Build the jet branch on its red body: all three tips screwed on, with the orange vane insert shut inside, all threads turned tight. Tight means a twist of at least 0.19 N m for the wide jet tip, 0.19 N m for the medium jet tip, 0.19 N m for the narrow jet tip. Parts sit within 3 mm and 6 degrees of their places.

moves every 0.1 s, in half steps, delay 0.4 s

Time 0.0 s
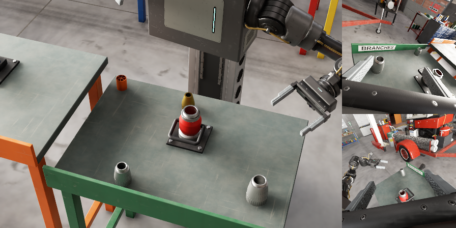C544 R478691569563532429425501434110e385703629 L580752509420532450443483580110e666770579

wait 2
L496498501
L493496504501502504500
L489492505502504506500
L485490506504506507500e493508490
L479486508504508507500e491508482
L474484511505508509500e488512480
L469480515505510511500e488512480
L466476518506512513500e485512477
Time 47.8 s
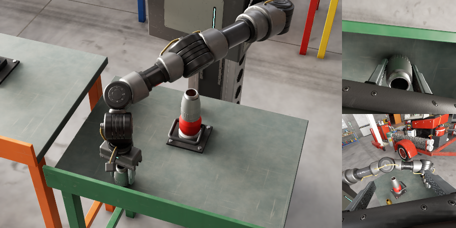C544 R453689579563532429425501434110e376714653 L465801497499600499408499540050e514722542

L558392552502390499500e598380466
L572406563502392501500e613388466
L581422573502398501500e618400475
L589430579504400501500e617404488
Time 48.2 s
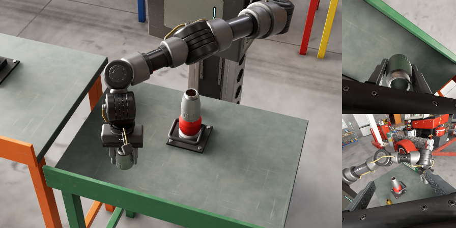C544 R453689579563532429425501434110e376714653 L469780501499600498402498481050e522706540

L592440584504402499500e612414500
L595444587504402499500e607426505
L597444587504402499500e605434512
L595444586504402501500e602444517
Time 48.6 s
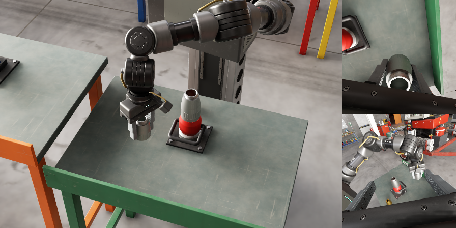C544 R453689579563532429425501434110e376714652 L484764514499600498438498422050e544685535

L592452582504402499500e595460513
L583470572504404499500e580482502
L563492555504416499500e557498494
L534512532502442499500
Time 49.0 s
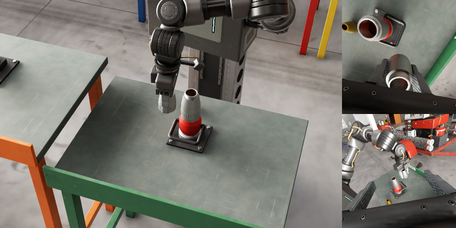C544 R453689579563532429425501434110e376714653 L503753531499600499500499400050e565671536

L512518513501468498500
hold
L500504500
hold
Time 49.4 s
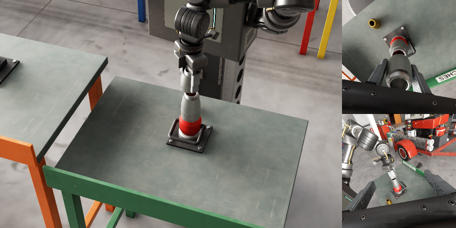C544 R453689579563532429425501434110e376714652 L515750542499600499553500415050e577670536

hold
hold
hold
L500508500
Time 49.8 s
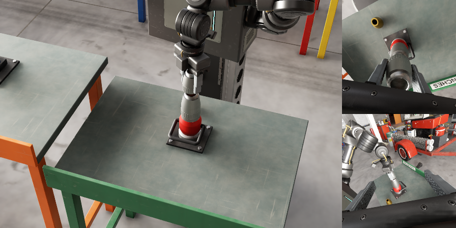C544 R453689579563532429425501434110e376714652 L515752542500600500557500418050e577671535

L501514502
L501518502
L500514500
L500514500
L500512500501508502500
